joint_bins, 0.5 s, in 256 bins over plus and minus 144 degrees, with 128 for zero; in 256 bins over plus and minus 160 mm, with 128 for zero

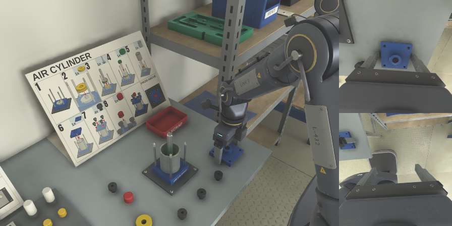R joints -33 -5 -20 111 -21 80 18, 329 -236 206, 0 0 -100, 0 -100 0, 110. L joints -44 43 -21 104 -5 44 31, 416 23 16, 0 0 -100, 0 -100 0, 92. Torso joints 424. Base. Camera 141 588 650, 53 -58 -62, -74 -67 -1

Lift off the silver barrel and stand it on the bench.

128 128 128 128 128 128 128 255 127 123 127 126 127 135 127 214 128 128 128 128
